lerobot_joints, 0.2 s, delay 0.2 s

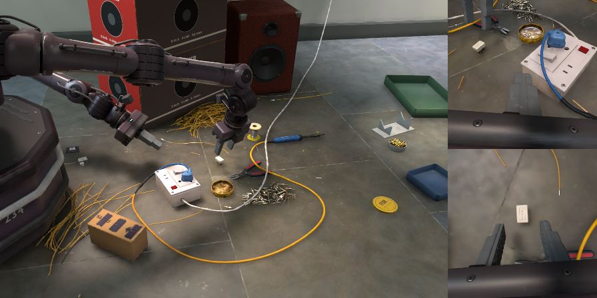R joints 75 33 -108 19 -64 40 11, 598 -429 76, 10 33 -94, 95 -31 0, 42. L joints 54 4 -95 73 -9 -8 49, 455 -276 105, 24 -84 -49, -97 -21 -12, 0. Torso joints 12. Camera -326 -1000 798, 71 44 -56, 54 -84 3
{"right_j1.pos": 74.8, "right_j2.pos": 33.4, "right_j3.pos": -108.0, "right_j4.pos": 18.5, "right_j5.pos": -64.1, "right_j6.pos": 39.7, "right_j7.pos": 11.1, "right_grip.pos": 39, "left_j1.pos": 53.6, "left_j2.pos": 3.7, "left_j3.pos": -95.5, "left_j4.pos": 72.5, "left_j5.pos": -9.3, "left_j6.pos": -8.2, "left_j7.pos": 49.4, "left_grip.pos": 0, "t1.pos": 11.8}

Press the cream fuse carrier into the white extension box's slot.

{"right_j1.pos": 71.1, "right_j2.pos": 29.4, "right_j3.pos": -110.6, "right_j4.pos": 14.9, "right_j5.pos": -57.7, "right_j6.pos": 42.3, "right_j7.pos": 17.3, "right_grip.pos": 31, "left_j1.pos": 51.9, "left_j2.pos": -5.0, "left_j3.pos": -96.1, "left_j4.pos": 60.9, "left_j5.pos": -7.0, "left_j6.pos": -5.4, "left_j7.pos": 46.4, "left_grip.pos": 0, "t1.pos": 11.8}
